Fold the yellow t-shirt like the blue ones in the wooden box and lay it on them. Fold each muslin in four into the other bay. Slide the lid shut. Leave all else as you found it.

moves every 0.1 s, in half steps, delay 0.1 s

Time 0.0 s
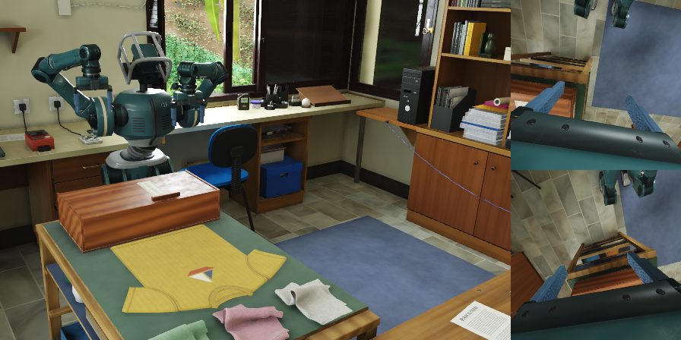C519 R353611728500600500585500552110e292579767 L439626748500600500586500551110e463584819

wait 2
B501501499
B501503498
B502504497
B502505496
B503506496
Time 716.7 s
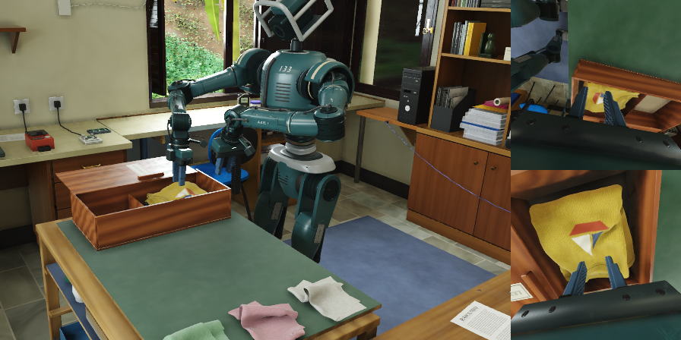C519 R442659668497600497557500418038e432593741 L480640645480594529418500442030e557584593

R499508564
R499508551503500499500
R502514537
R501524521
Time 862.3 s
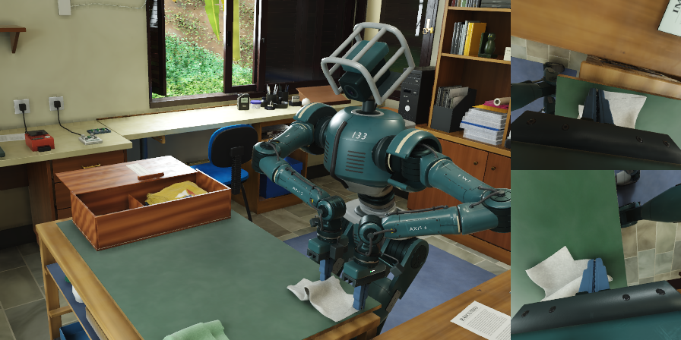C519 R559689562500600500582500558002e515619621 L575689529494600496419493442003e650614519

R500486500500500500500 L500490500
R499488502 L500490500
R499490502 L500490500
R497490501 L498490499
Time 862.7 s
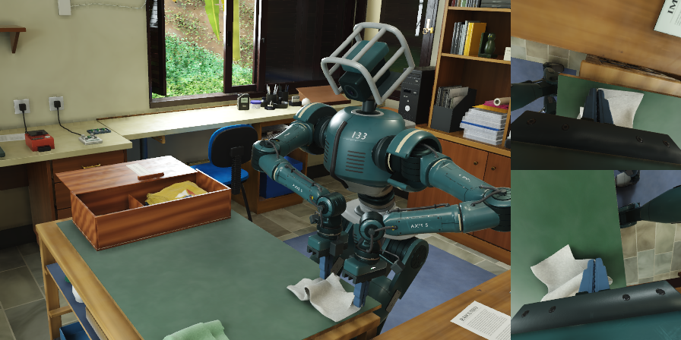C519 R558687562500600500582500558002e515618621 L575687529494600496418493443002e651614519

R496490500499500502500 L496490498
R496490500 L496490498
R496490500 L498490499
R496490500 L498490499497500501500
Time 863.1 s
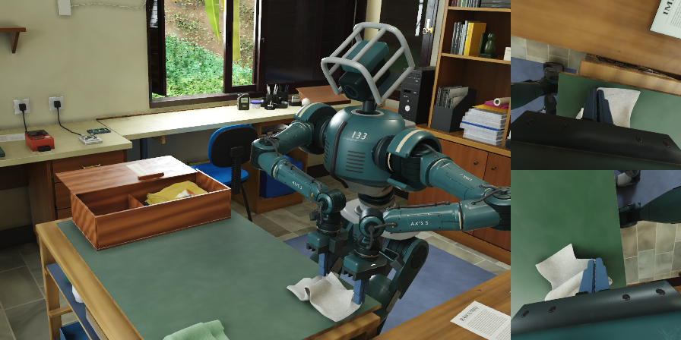C519 R558685562499600500582501558002e514616622 L575685529494600496418493443002e651613519

R496490500499500502500 L499490497
R495490502 L499490497
R493490501498500504500 L496490498
R493490501 L496490498
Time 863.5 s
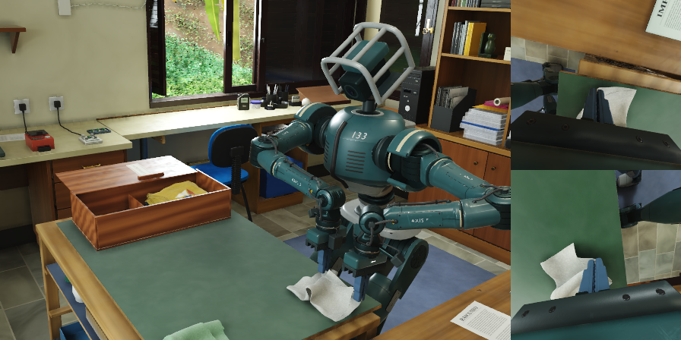C519 R557682563498600499582502558002e513615622 L575683528493600495418492443002e651613520

R493490501499500502500 L496490498
R493492501497500501500 L496492498
R493492501496500503500 L496492498499500502500
R494494499 L496494498
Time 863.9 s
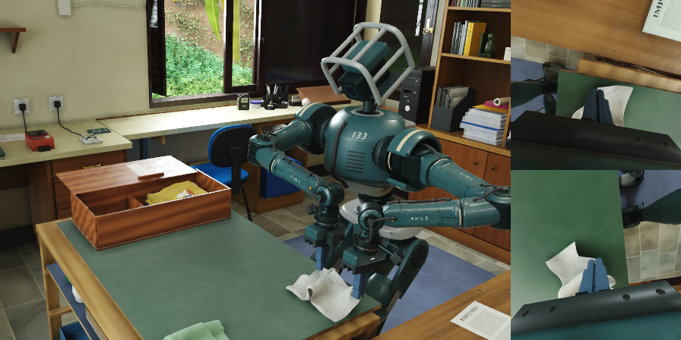C519 R555680563496600498581504558002e512613623 L574681528493600495418492443002e651613519

hold
L500500500
hold
hold
R500500500
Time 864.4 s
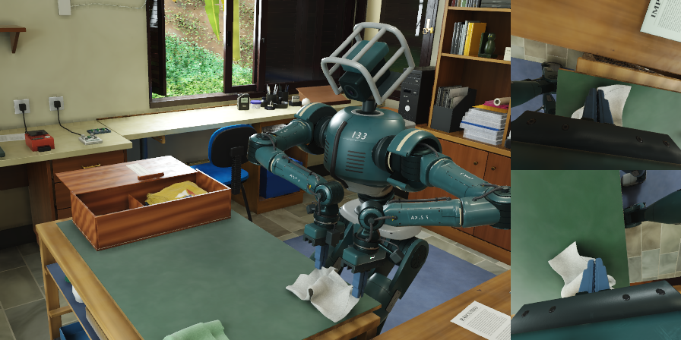C519 R554680563496600497581505558002e512613623 L573680528493600494418491443002e651613519

hold
R495494502 L499494497
R485486504499500502500 L496486496
R473476504498500504500 L491474495499500502500
R465466507497500505500 L489466495
R457454510496500507500 L486456493498500504500
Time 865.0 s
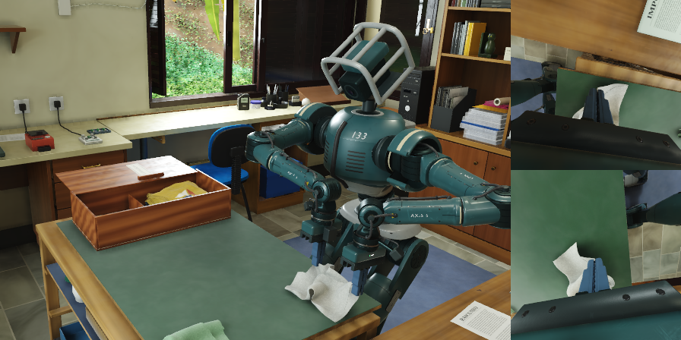C519 R551677563494600496581507558002e510611624 L573677527492600494419490443002e651612519

R453448512495500506500 L484450492498500504500
R453446512495500506500e472460529 L484446492498500504500
R456444516497500505500e474460529 L481444493498500504500
R460442518497500505500e476464530 L479442496498500504500
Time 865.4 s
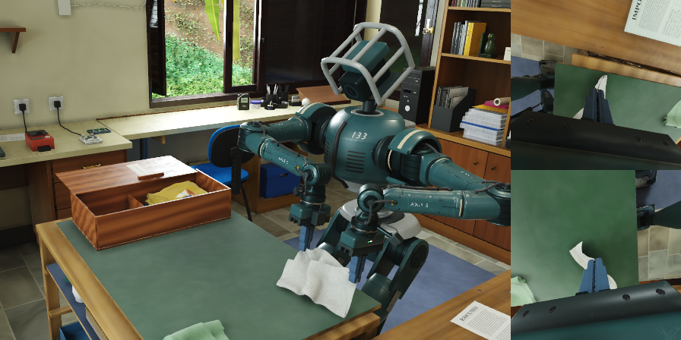C519 R542666566490599492581513557002e503604630 L569666525490599493419487443002e650611519

R461440519497500505500e478466531 L477440502496500504500
R464438518497500505500e483462529 L471438508496500504500
R466436519497500505500 L468438515497500505500
R467438521497500505500 L464438518497500505500
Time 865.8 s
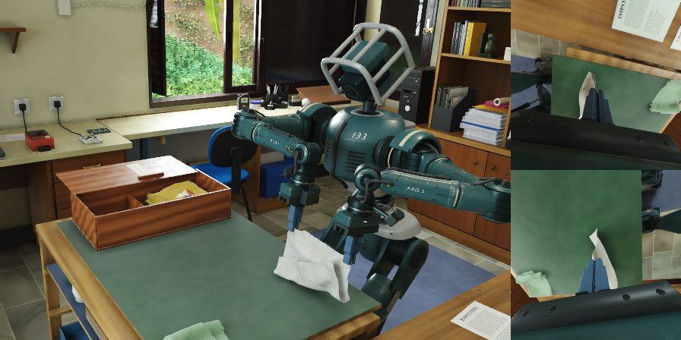C519 R533653569486599490580517557002e499596637 L564653526487599490419483443002e645608517

R466440523 L465440520e455476491
R464444527498500504500 L465444525496500503500e454470493
R462444530497502505500 L464446527496500504500e454472494
R461444534 L462444530497500505500
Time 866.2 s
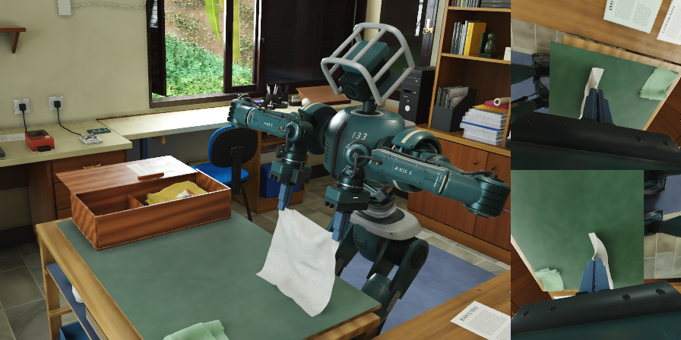C519 R525639575483598488580521557002e494588647 L556639531483598488420479444002e634602515

R460444536498500504500 L461444534497500505500
R458448539498500504500 L457448541
R459452542496500503500 L456452543498500504500
R459460546498500504500 L457460545
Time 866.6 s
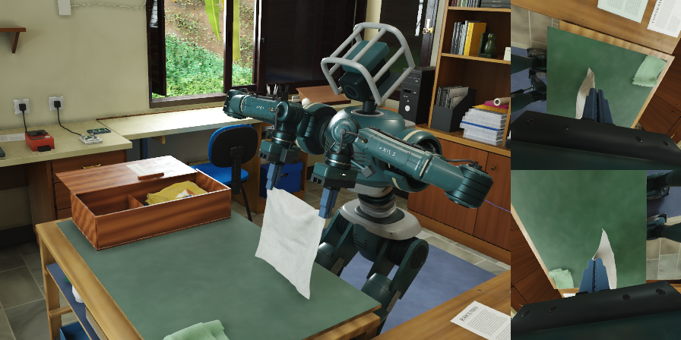C519 R517628582480597487579524556002e491584654 L548628538481597486421476444002e624598515

R460468547 L458470548499500502500
R461478550 L460480552499500502500
R460488552e484498563 L461486554
R461492554 L461490554
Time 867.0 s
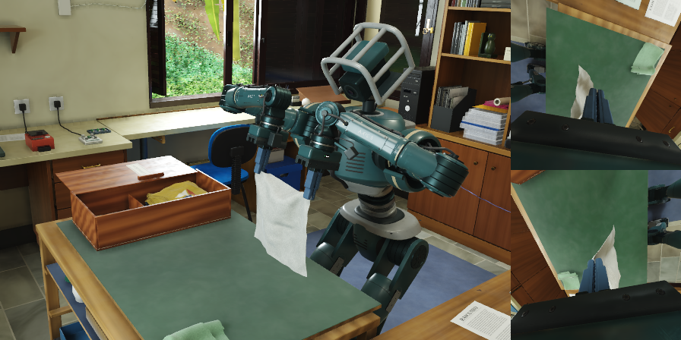C519 R507621594479597485579526556002e486582670 L538621550479597485421475444002e607591518

R460492556 L459492555
R457494559500500500500 L458494557e440476526
R456494561 L457496559
R460496558 L460496558
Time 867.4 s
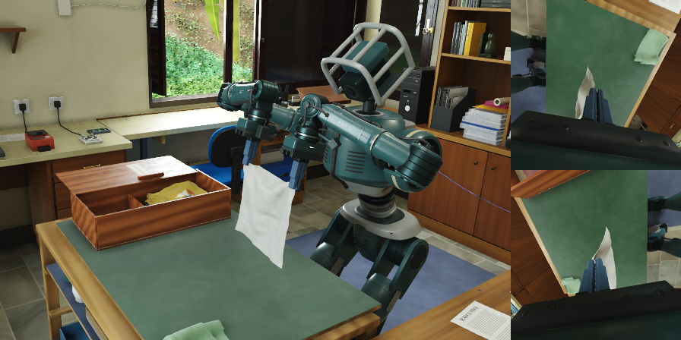C519 R498620606479597485579526556002e484585684 L530620562479597485421475444002e594587523

R461498554 L461498554
R467498544 L467498544
R476498535 L474498534
R486500520 L486500520
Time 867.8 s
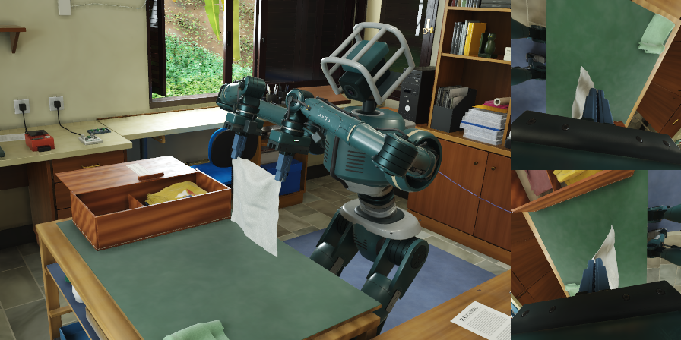C519 R491619617479597485579526556002e483588695 L522619573479597485421475444002e584585529

R494500508
L500500500
hold
hold
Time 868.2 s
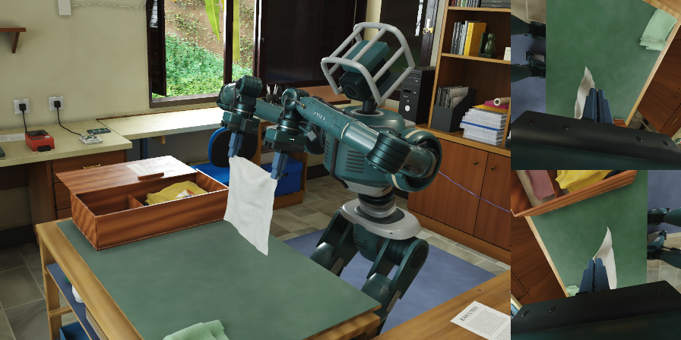C519 R490619619479597486579525556002e483588696 L521619575479597486421475444002e583585530

hold
L500500500
hold
hold
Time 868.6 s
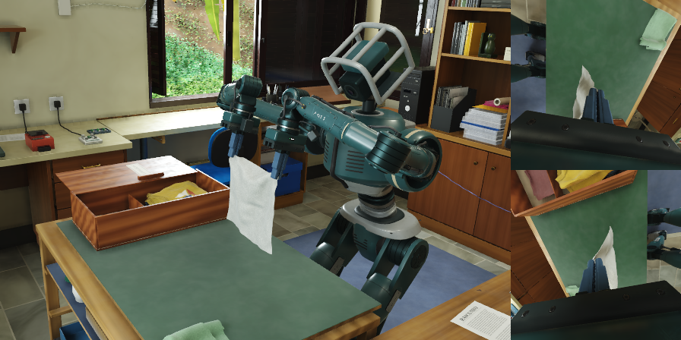C519 R490619619479597486579525556002e483588696 L521619575479597486421475444002e583585530

hold
hold
hold
hold
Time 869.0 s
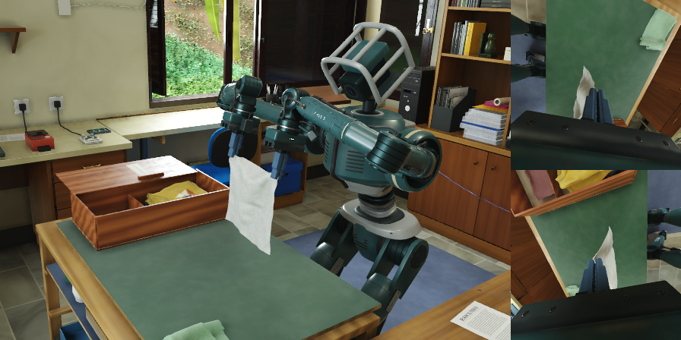C519 R490619619479597486579526556002e483588696 L521619575479597486421475444002e583585530

hold
R500510500 L500510500
R500522500 L500522500
R496534500 L499534497
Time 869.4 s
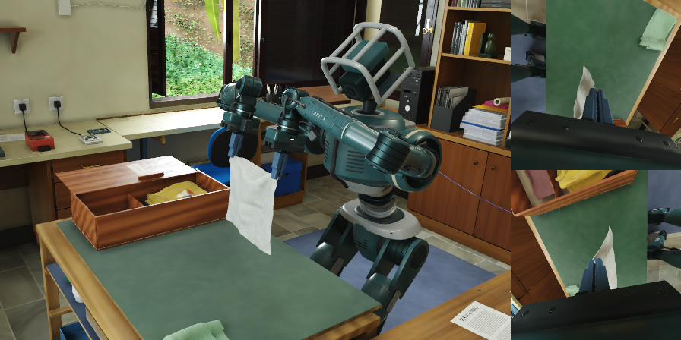C519 R490620619479597486579526556002e483589697 L521620575479597486421475444002e583586530

R494540499 L497540496
R492544498501500498500 L496544496501500498500e500516496
R488546494502500496500e496516503 L491546491502500496500
R478542487502500496500 L481542484502500496500
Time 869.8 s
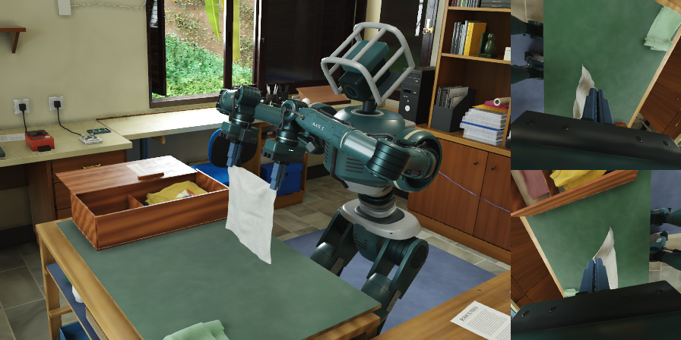C519 R488629619480597486579524556002e482593697 L520629574480597486421476444002e583590528

R468538479502500496500 L471538477502500496500
R463536477 L466536474502500496500
R461536476501500498500 L462534474
R463534475 L463534475
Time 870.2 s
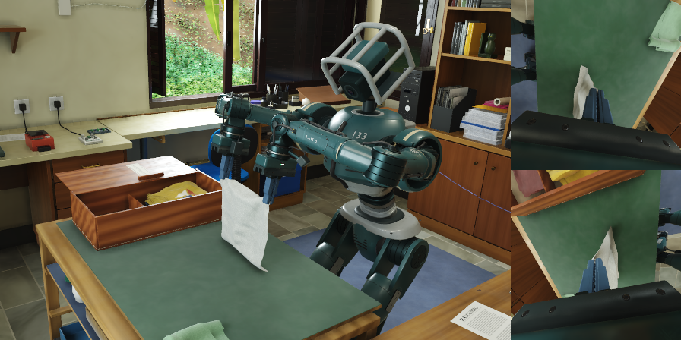C519 R482637615483598487580522556002e481596695 L515637570483598487420479444002e581594528

R465534476 L466534474
R466534474 L466534474
R465534476 L465534476
R465534476 L465536476
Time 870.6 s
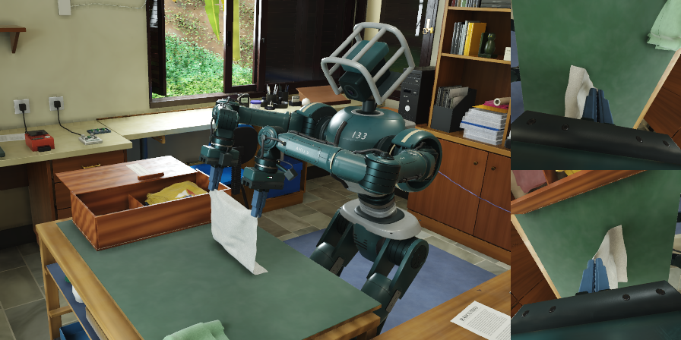C519 R475644609483598488580521557002e480600691 L507644564483598488420479444002e578598529

R465534476 L465534476
R465534476499500502500 L468536475
R467534477e499508475 L467536477
R467536477498500504500 L467536477498500504500
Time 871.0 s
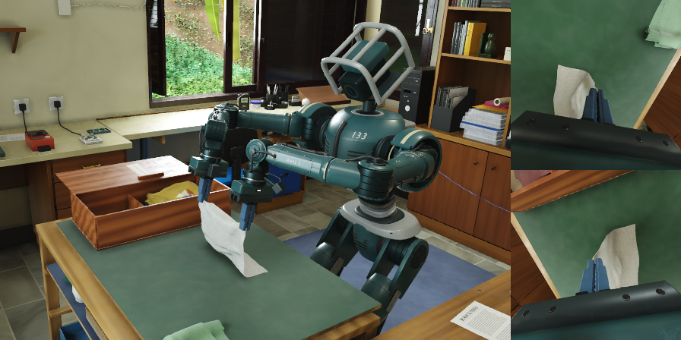C519 R466653604483598488580521556002e480604684 L499653558483598488420479444002e575604531

R465534476497500505500 L467534477497500505500
R468534479497500505500 L469534478496500504500
R473530482497500505500 L472530479496500504500e492508507
R478524487496500504500 L479524485
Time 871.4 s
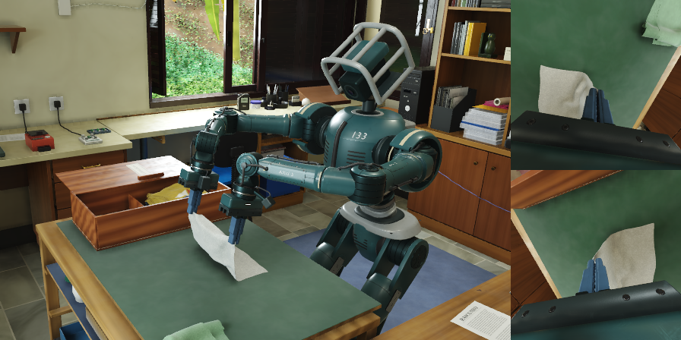C519 R459660599480597486579524556002e480607680 L492660553481597486421476444002e572607533

R485516490 L486516488498500504500
R494508495499500502500
hold
R500500500
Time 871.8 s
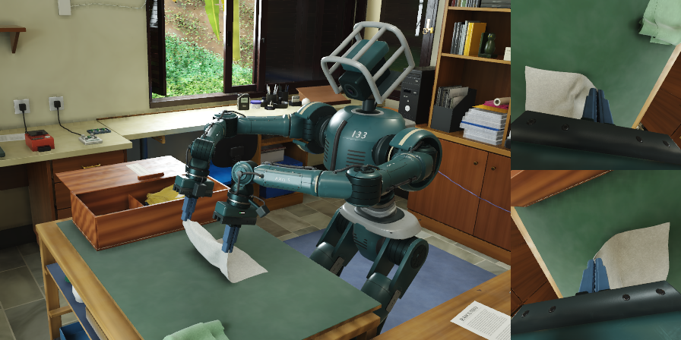C519 R457663597479597485579526556002e480608679 L489663551479597485421474444002e571608534

hold
L499500502
R504502504498500504500 L504502504498500504500
R511504510495500506500 L510504512496500507500
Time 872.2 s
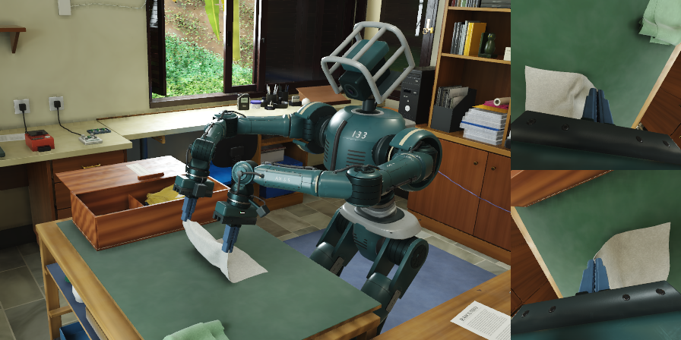C519 R457663597478596485579527556002e480608679 L489663552478596484421473444002e571608534

R518506518494500508500 L516508517493500510500
R520510522492500512500 L520510522492500512500
R523516525491500513500 L524514523492500512500
R525518526489500512500 L525518526491500513500
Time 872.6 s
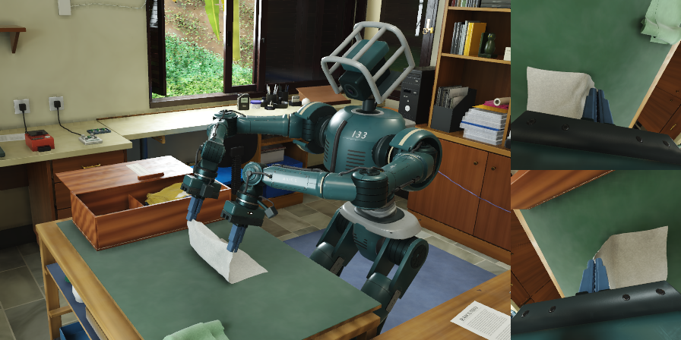C519 R461666602470593479576537554002e480609688 L494665556470593479424463446002e575609530

R525520526489500512500 L525520526491500513500
R525522526492500512500 L525522526491500513500
R525528526492500512500 L523526525492500512500
R524528523492500512500 L521528524493500510500e504508497
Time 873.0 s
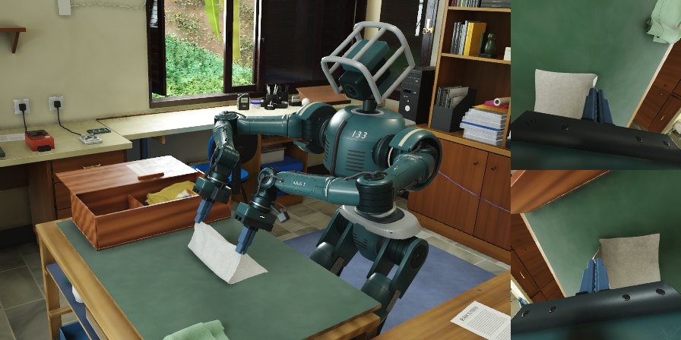C519 R466670607462589473573546551002e480612695 L498670561462589474428453449002e577611529

R524530523493500510500e504512527 L522530522491500509500
R523530521494500508500 L523530521493500510500
R524530519495500506500 L523532521494500508500
R523532521496500507500 L522532518495500506500
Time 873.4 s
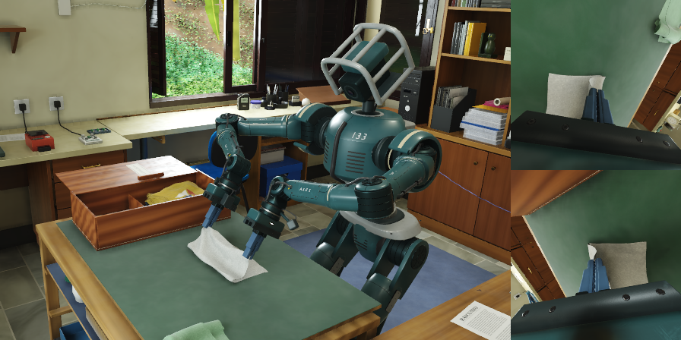C519 R472677612456584468569555548002e482616701 L504677566455584468432445451002e578615529

R521532520496500507500 L519530516496500504500
R520528514 L516526513497500505500
R516522513498500504500 L513522509
R512516508 L511516505499500502500
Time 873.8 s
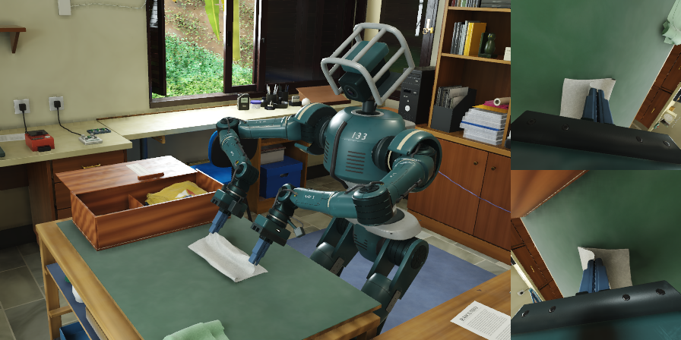C519 R476683615452581467567558547002e483620704 L507683569452581467434442453002e578619529

R504508504 L504508504
hold
R500500500
hold
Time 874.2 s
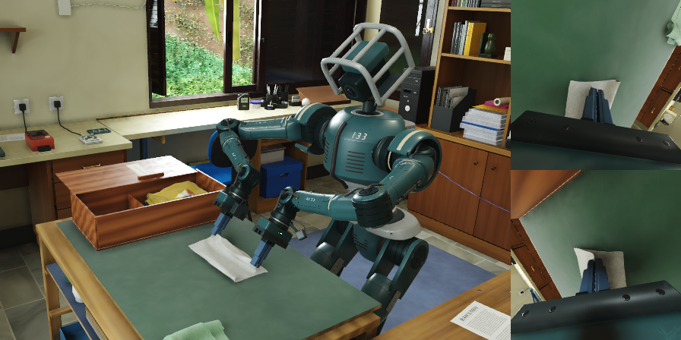C519 R477684616452581466566559547002e483620704 L508684570452581466434441453002e577620529

hold
hold
R500500500 L504500500
R499500502 L506500501498500499500
L508500502
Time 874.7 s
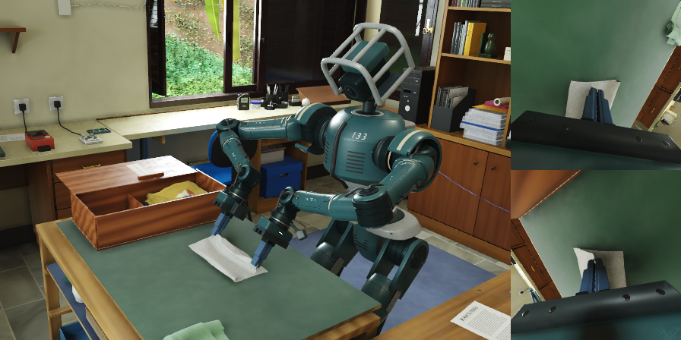C519 R477684616452581466566559547002e483620704 L509684570452581466434441453002e578620529

R498500504 L507500504
L505502503
R501500503 L505502503
hold
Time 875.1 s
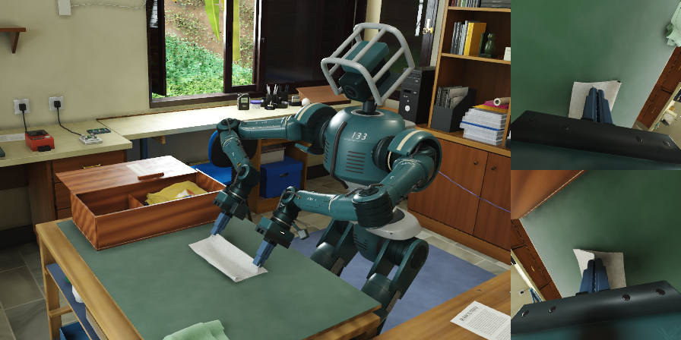C519 R477684616452581466566559547002e483620705 L510684571452581466434441453002e578620529

R499500502
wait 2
R500500500500500500530 L503500499500500500530
hold
L500500500
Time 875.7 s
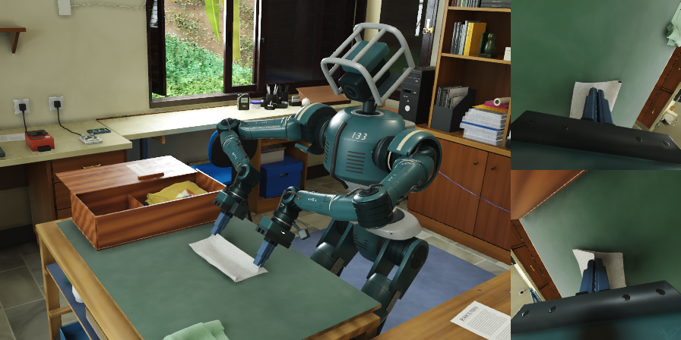C519 R477684617452581466566558547004e483620705 L510684571452581466434441453007e578620529

hold
hold
R500500500
hold
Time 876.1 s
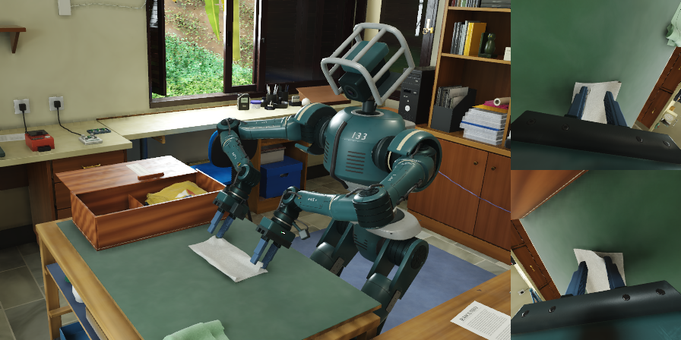C519 R477684617452581466566559547032e483620705 L510684571452581466434441453032e578620529

hold
R510500507 L510500507
R520498514501500498503 L521500515502500496500e497494501
R529496522503500495500 L534498522503500495500
R535488524504500493500 L540492523504500496500
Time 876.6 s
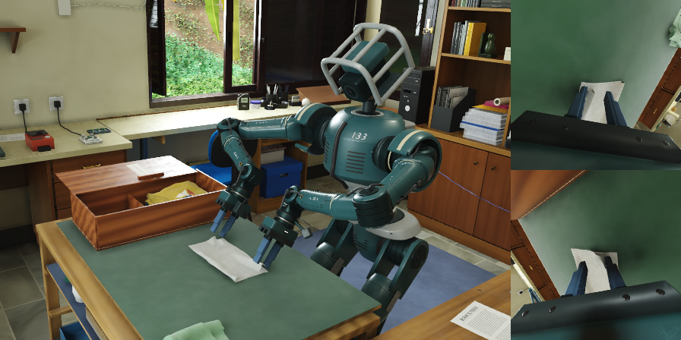C519 R480683619454582467567557547035e483620707 L515684573454582467433443453032e578619529

R537472521505500494500 L542478514505500494500
R534460513505502494500 L539462502504500493500
R524458501506504492500 L530454486504500493500
R514462489507508490500e489476472 L521454472505498494500
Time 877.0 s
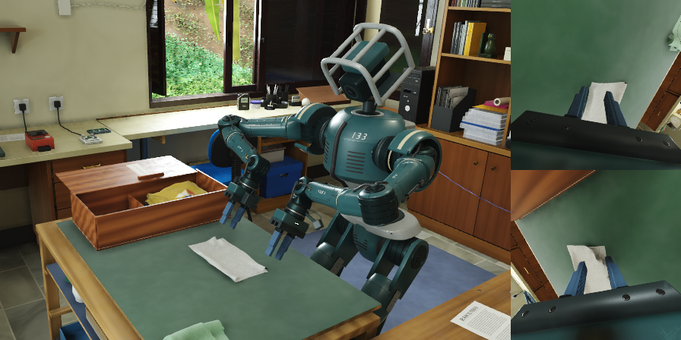C519 R487676622457586471571552548035e483617707 L523677574458585470430448451032e582615526

R512464481505516489500e487474460 L515452461504496496500
R511466479506522488500 L514452455503496495500
R511468479506526488500 L514450451503496495500
R512468477506528488500 L511450447504496496500
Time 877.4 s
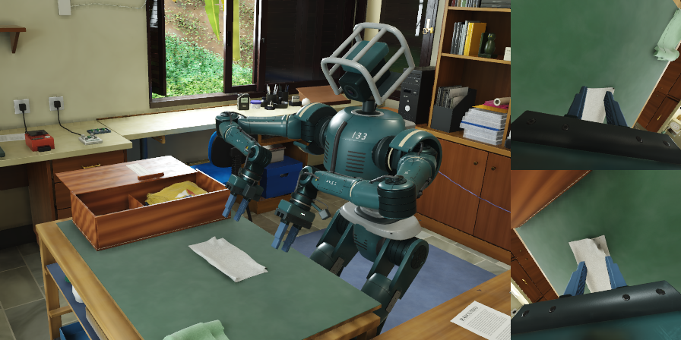C519 R489669619461590479580544541035e481613700 L526667566461587471430451448032e589610522

R513470475505530487500 L510452445504496496500
R514474473505532487500 L511456443503496495500
R514478471505534487500 L509462442502494496500
R514482471503534486500 L506470443502494496500
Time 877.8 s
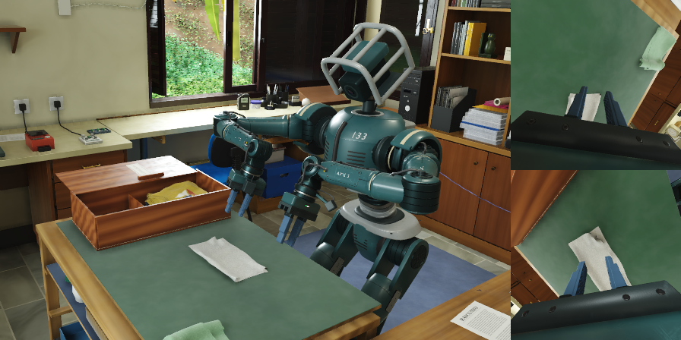C519 R493663613467594493592533520035e480610685 L528657552465590472430456444032e603604517

R514486471502532487500 L503478445502496496500e538488490
R514492473501530489500 L502484447501496498503e535488493
R512496472500528491500 L500492451501496498500
R512500472497528492500 L499498453501496498500
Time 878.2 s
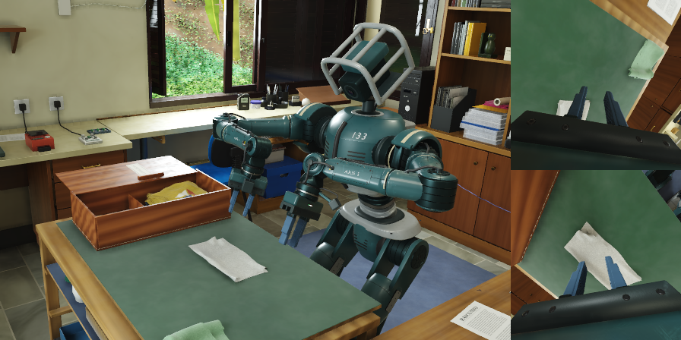C519 R495660607475597501597525498035e480610675 L529653541468591472431458442035e610602516

R511502470497526492500 L495500453501496498500
R511502470500526491500 L493500452
R511502470499526493500 L491500451503498499500
R512502468497528492500 L491500451503496499500
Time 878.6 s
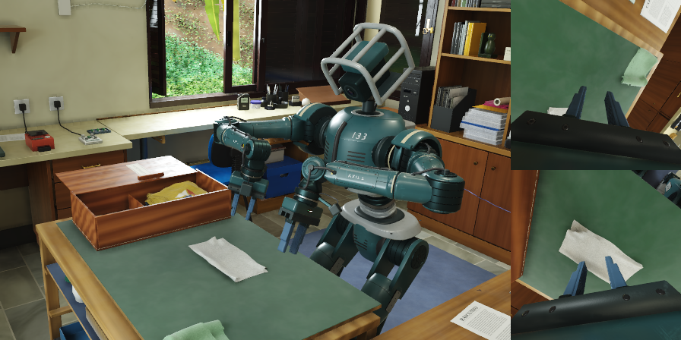C519 R498661600481598504596520478035e482611668 L527653531469591473432459440035e613603515

R512504468497528492500e508502471 L489502450501496498500
R510506467496526494500e510502467 L485502450
R511508465496526494500e510502467 L483504449501498498500
R511508465496528494500e511508470 L481504448e490504502
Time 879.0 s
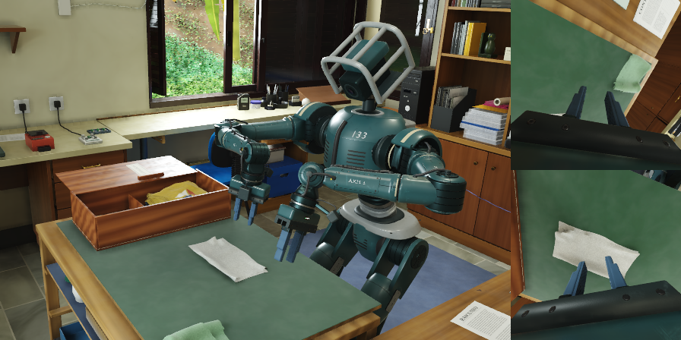C519 R500662593487599506590514459035e484612661 L524654520471592473432461438035e613604515

R510506462496528494500 L478500446500498500500
R510510462496528496500 L477502448500496500500
R508516462496528496500 L476510450
R509516460496528496500 L472506448500498500500
